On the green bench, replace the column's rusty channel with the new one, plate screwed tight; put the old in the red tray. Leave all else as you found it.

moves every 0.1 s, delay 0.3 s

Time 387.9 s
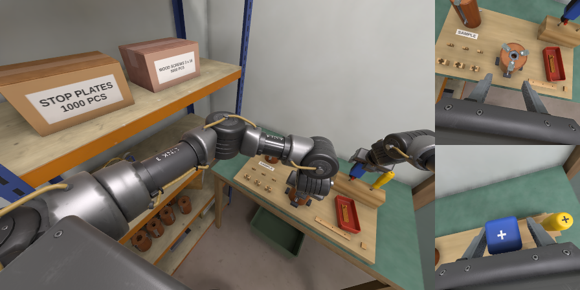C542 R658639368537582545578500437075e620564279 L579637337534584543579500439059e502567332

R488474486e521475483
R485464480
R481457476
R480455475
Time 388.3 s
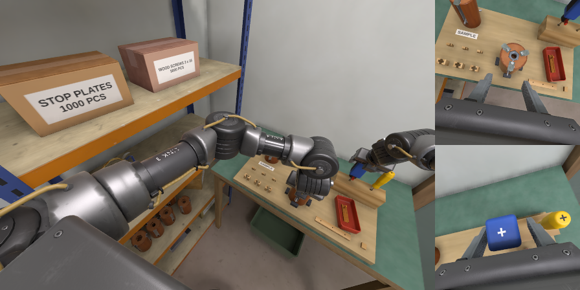C543 R657637366536582544578500437075e622562277 L579637337533584543579500439059e502567332

R481457477
R484463480
R488473485e506480489
R492482490
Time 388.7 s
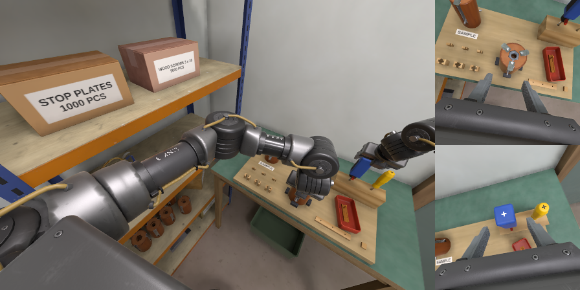C542 R650622358537582545578500437075e631550268 L579637337533584543579500439059e502567332

R496492495
hold
hold
hold
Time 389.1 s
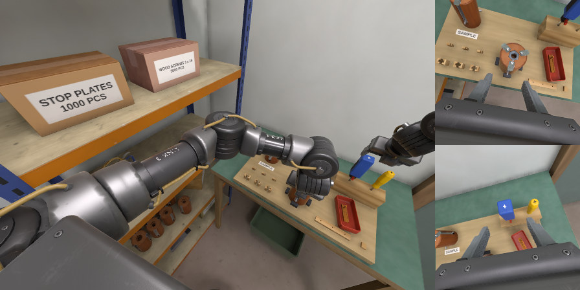C542 R645611352537582545578500437075e634542263 L579637337534584543579500439059e502567332

hold
hold
R500501500
hold
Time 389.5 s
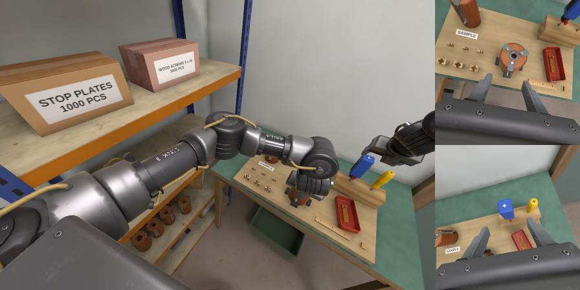C542 R645611352536582544578500437075e634542263 L579637337533584543579500439059e502567332

hold
hold
hold
hold
hold
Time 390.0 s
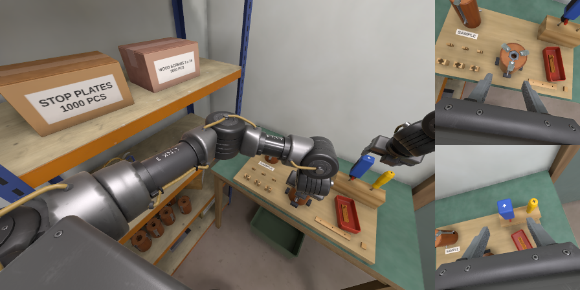C542 R645611352536582544578500437075e634542263 L579637337533584543579500439059e502567332

hold
hold
hold
hold
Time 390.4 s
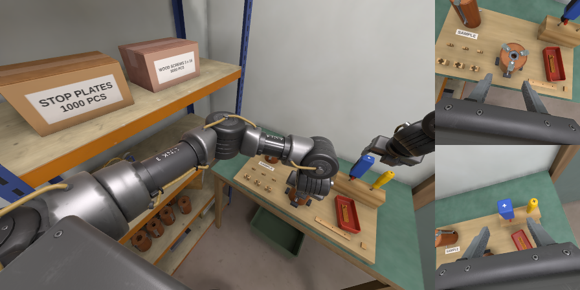C542 R645611352536582544578500437075e634542263 L579637337533584543579500439059e502567332

hold
hold
hold
hold
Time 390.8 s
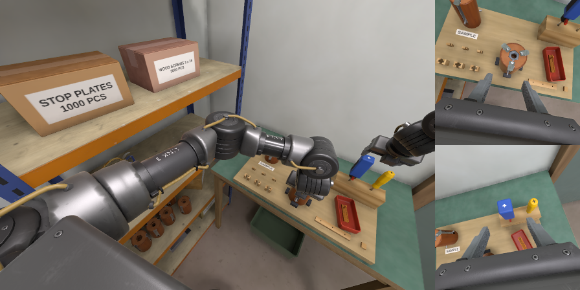C542 R645611352536582544578500437075e634542263 L579637337533584543579500439059e502567332

done
